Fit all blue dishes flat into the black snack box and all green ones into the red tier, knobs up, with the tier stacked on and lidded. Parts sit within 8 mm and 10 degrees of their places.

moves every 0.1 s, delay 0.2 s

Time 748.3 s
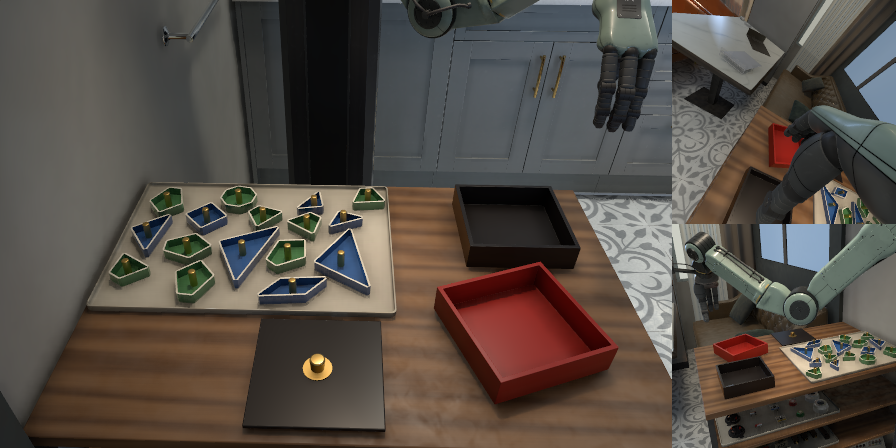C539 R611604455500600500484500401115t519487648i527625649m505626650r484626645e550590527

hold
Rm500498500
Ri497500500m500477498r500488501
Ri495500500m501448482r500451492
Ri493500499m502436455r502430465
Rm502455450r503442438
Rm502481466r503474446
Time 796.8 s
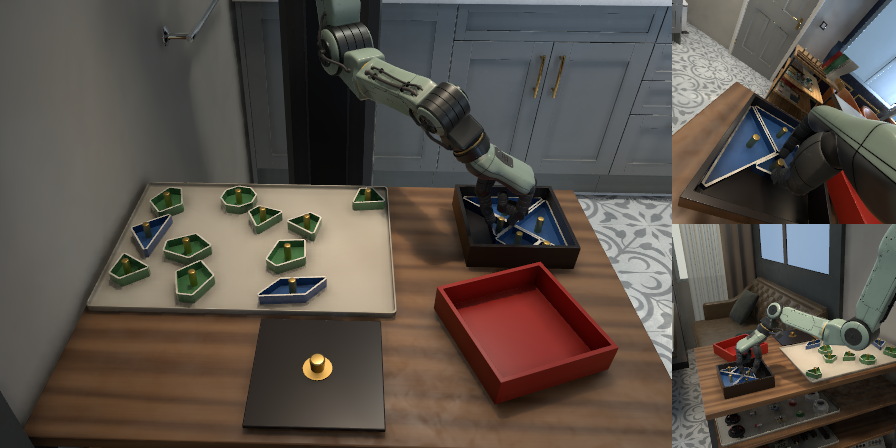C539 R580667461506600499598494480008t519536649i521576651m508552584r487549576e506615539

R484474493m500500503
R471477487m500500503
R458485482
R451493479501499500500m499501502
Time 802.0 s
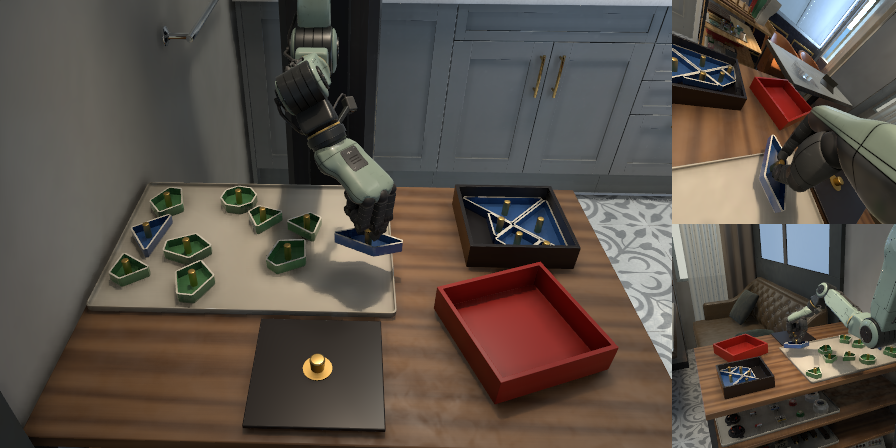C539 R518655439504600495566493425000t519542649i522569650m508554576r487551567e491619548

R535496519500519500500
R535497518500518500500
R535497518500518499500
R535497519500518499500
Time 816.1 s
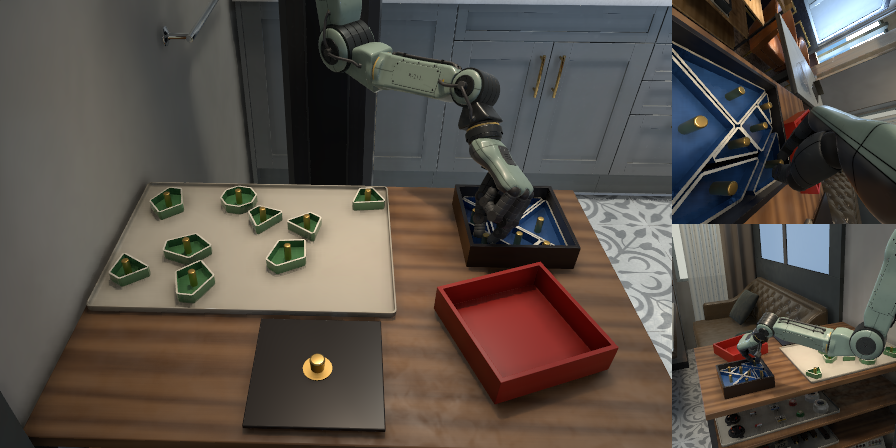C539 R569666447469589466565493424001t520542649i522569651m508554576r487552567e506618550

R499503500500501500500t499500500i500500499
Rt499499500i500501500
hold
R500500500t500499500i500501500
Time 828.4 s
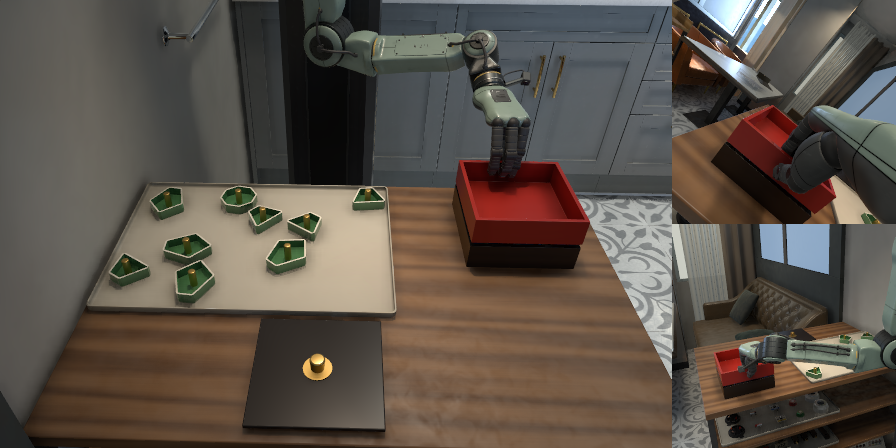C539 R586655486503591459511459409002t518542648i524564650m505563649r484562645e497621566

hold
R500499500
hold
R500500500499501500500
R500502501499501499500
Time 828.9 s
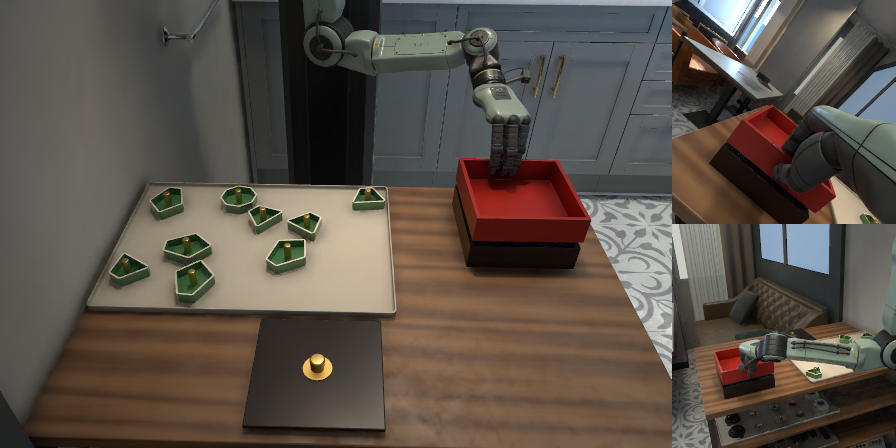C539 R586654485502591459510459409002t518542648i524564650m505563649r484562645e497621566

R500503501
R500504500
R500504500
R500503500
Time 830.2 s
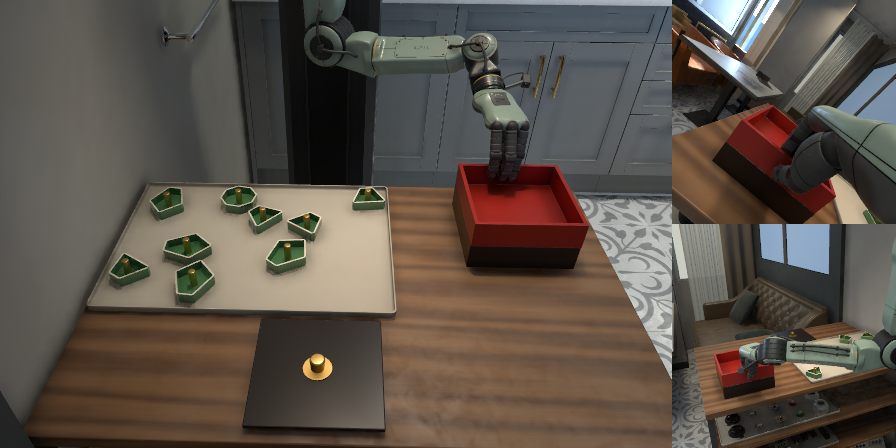C539 R586657485503591460509460409006t518540648i523566651m505564650r483563645e497621566

R499492501t500496500i500505499m500506500r500505500
R500485500t500492501i501511499m500512500r500512500
R500476500t501490501i502514500m500513500r501510499
R496470498t501492500i503511500m500511500r500513500
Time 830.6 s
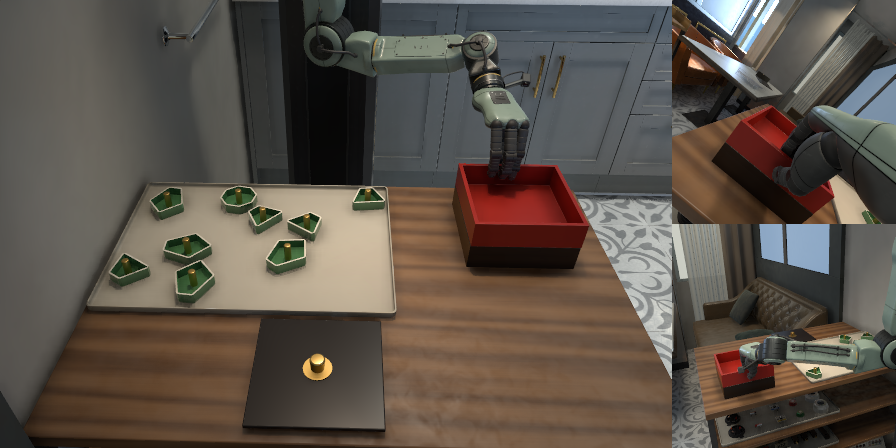C539 R586655486503591459509459409012t518537648i523569650m505568649r483566645e497621566

R480476493501501501500t501497500
R462487487502502502500
R453492485503503502500t500502500i501500500r500502500
R452492484503503501500
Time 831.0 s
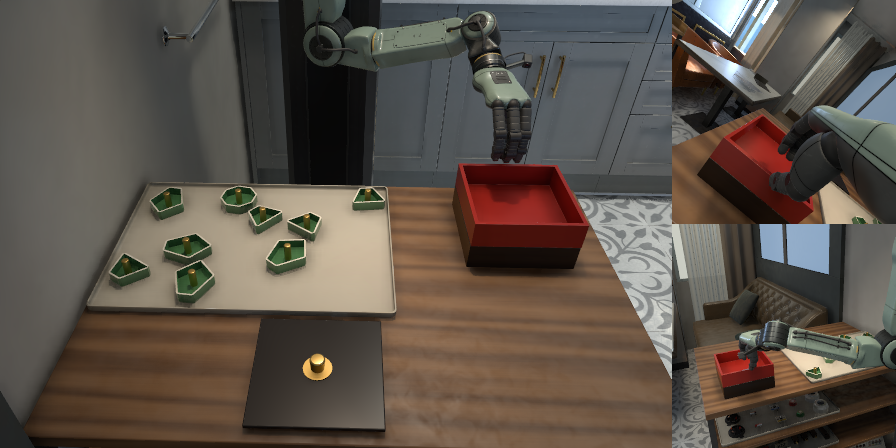C539 R580645484502592460509460409033t519529648i526582650m505581649r484581645e493621567

R453492484502502501500t500501500
R453492485502502502500
R453491485502503502500
R454491485502503502500
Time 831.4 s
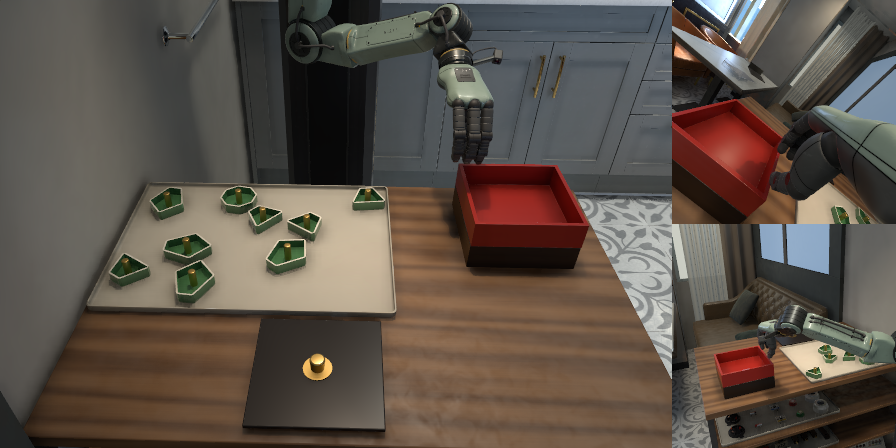C539 R559641477499594465507465407032t519531648i527582650m505582649r484582645e484621573

R457493486502502502500
R461494487502502502500
R467494489501502502500
R474495491501502502500
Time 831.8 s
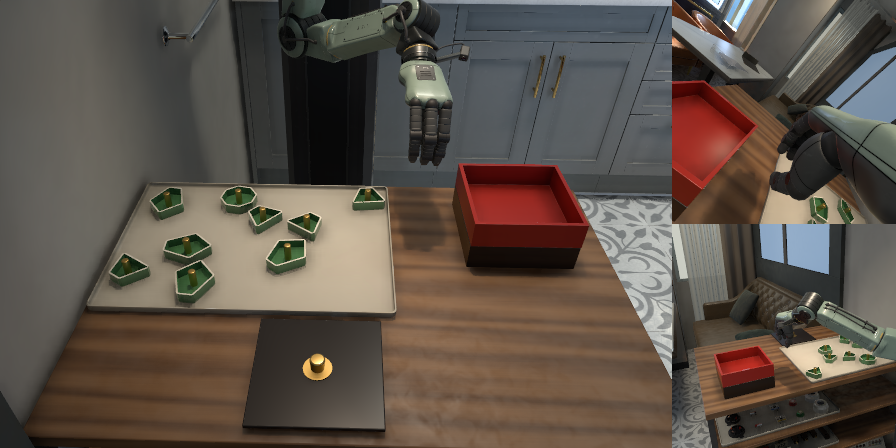C539 R539638471496595469505469405032t519530648i527582650m505582649r484582645e482620579

R482497494
R489498496
R494499498
hold
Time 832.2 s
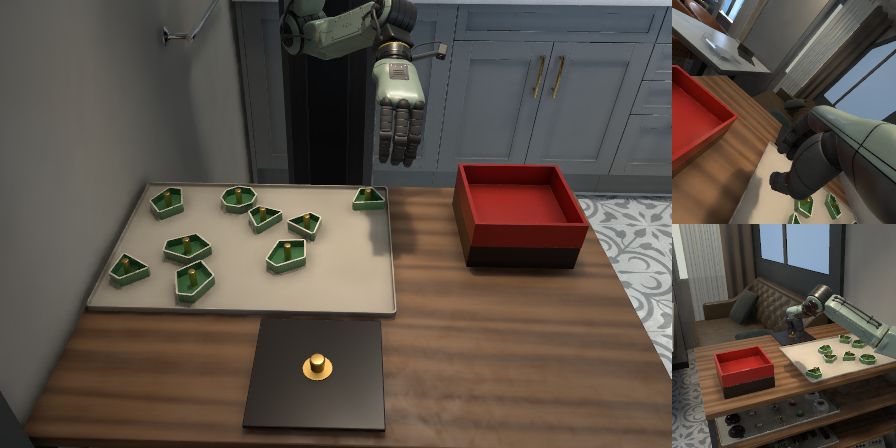C539 R529636467494595471503471404032t519530648i527582650m505582649r484582645e482620581

hold
hold
Rt500499501i500502501m500499500
Rt500490502i499513503m500491495r500494497
Rt500475502i496528502m501475474r501476482
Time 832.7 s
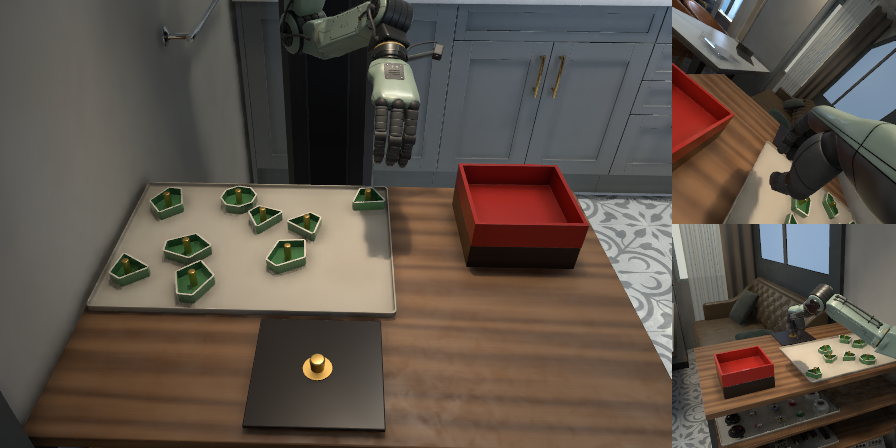C539 R528636467494595470503470405032t519530648i527582650m505582649r484582645e482620581

Rt500468500i494532499m502474455r502469461
Rt500469497i494528496m501486454r503475446
Rt500479497i497516497m500496473r502490460
Ri498507498m501499487r500501480
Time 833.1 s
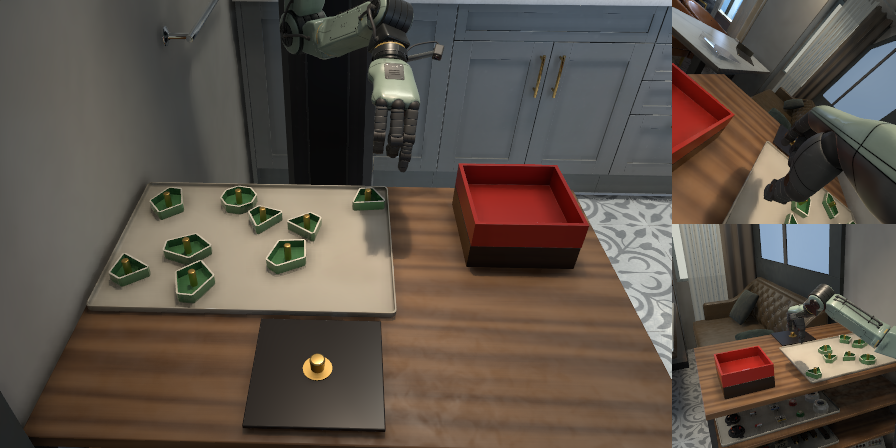C539 R528636467494595470503470405062t519502650i522614651m507554612r485552614e482620581

Rm501499493r500501491
hold
R496501499501500500500t500503501i500496501
R490502496t500507501i500492501
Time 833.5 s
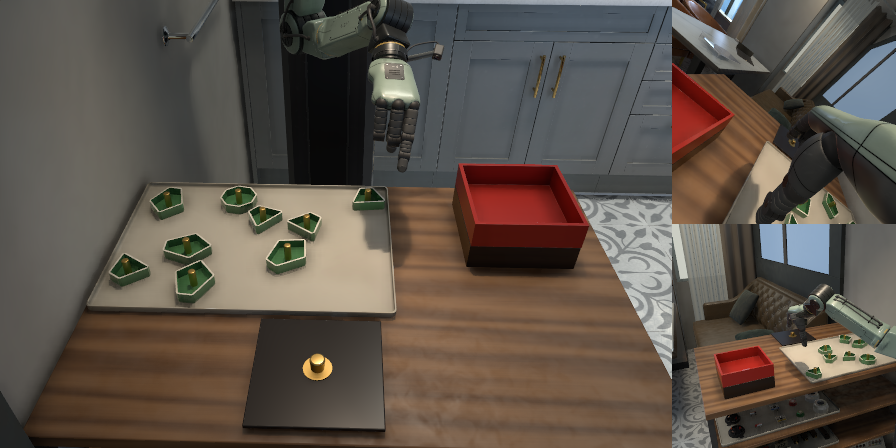C539 R528636467494595470503470405082t519487647i520624649m508553591r486549583e482620581

R481503491501501500500t500510501i500490501
R471505487501501501500t500510500i500490500
R463507485502501501500t500510500i500490500
R457508485502502501500t500510500i500490500
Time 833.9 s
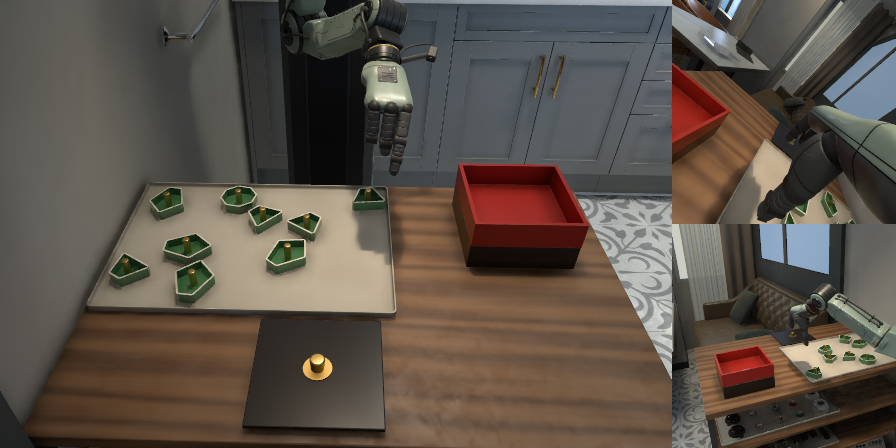C539 R521637464493596472503472404068t519496649i520614650m508553589r486548580e484620581

R453509486502502502500t500511500i500490500
R450510487502502502500t500511500i500490500
R449510490502503502500t500511500i500490500
R449510493502503502500t500510500i500490500
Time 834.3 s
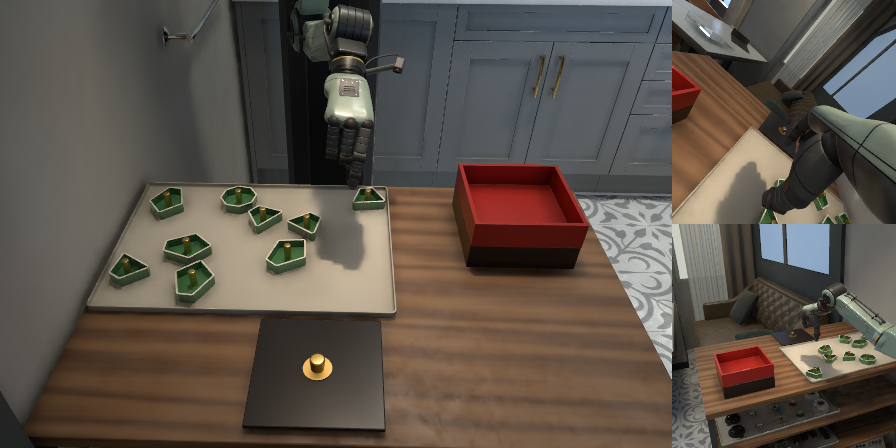C539 R502641458491597476501476403049t519509649i520601650m508553589r486548580e488620581

R448511496503503502500t500510500i500489500
R448511499503502502500t500510500i500489500
R448511502503502502500t500510500i500489500
R448511506503503502500t500510500i500495500
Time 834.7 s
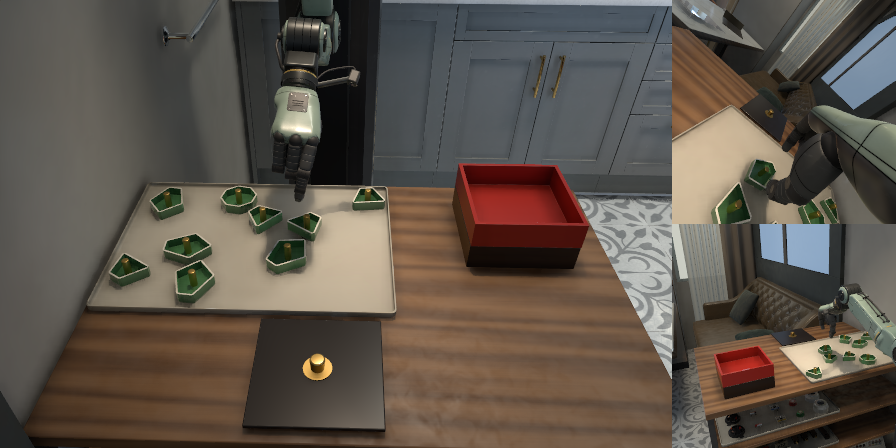C539 R479646455489597480498480402029t519522649i520588650m508553589r486548580e491621578

R449510509503503502500t500509500i500495500
R450511513503503502500t501504499i501493499r500500499
R451511517503502502500t500499500i500499500r500501500
R452511520503502502500t500501500i500499500
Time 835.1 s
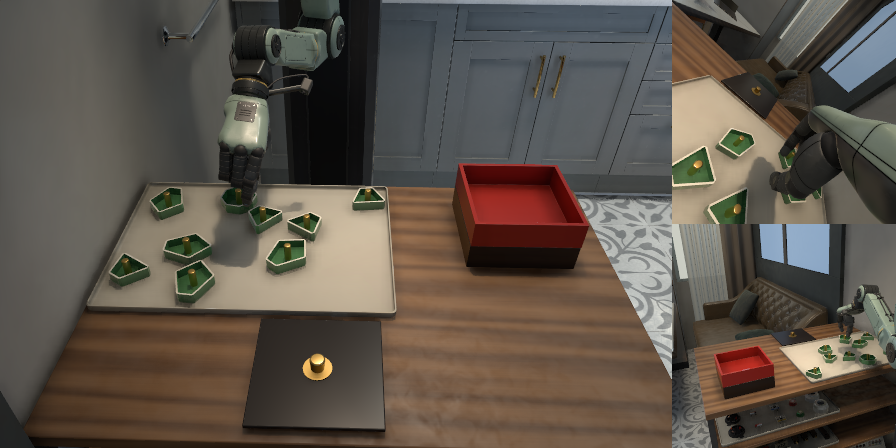C539 R458650458487598484496484401015t519532649i520580650m508553589r486548580e492621574

R454510522503503502500t501508498i501493498m500500499r500500499
R456510525504503502500t500501500i500499500m500500501r500499500
R458510528504502502500t500501500i500500501m500500501
R461510528503502502500t500505499i501496499m500500498r500500498
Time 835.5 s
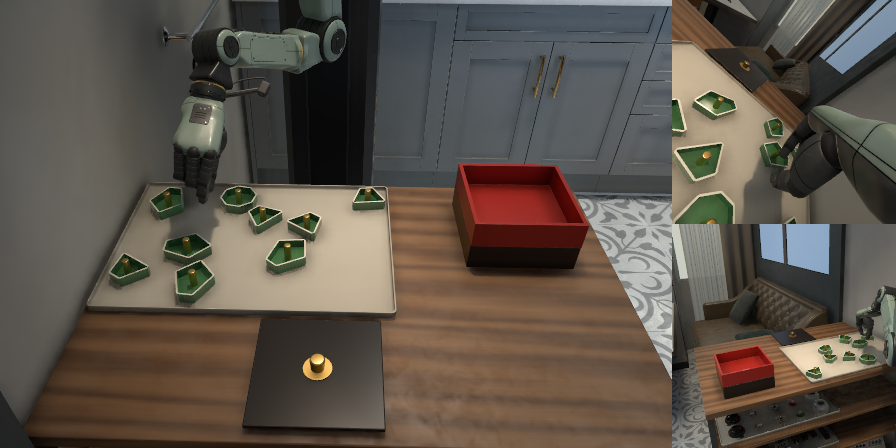C539 R437655466485598488493487401009t520535648i521575649m508553589r486549580e492621571

R466508526503502502500t500499500i500502500m499500500r500501500
R473507523m500500501r500500501
R481506517502501501500t499496501
R490507510502501501500
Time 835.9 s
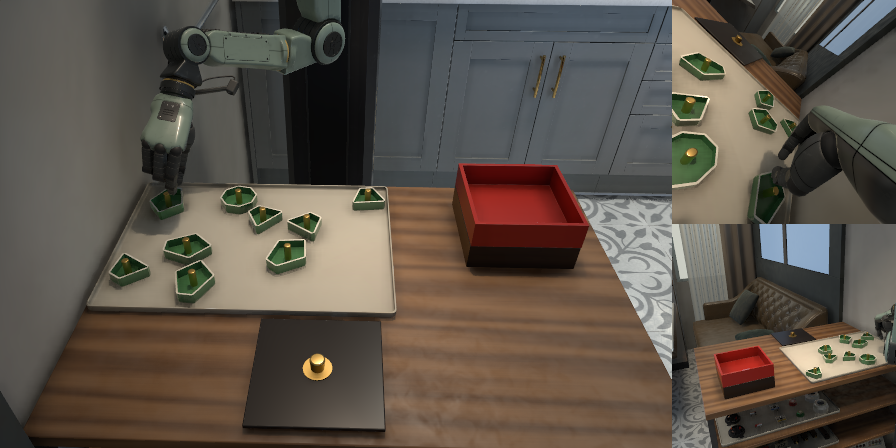C539 R418659480483598493490492401006t520538648i521574649m508553589r486549579e490621569

R496506504
hold
hold
hold
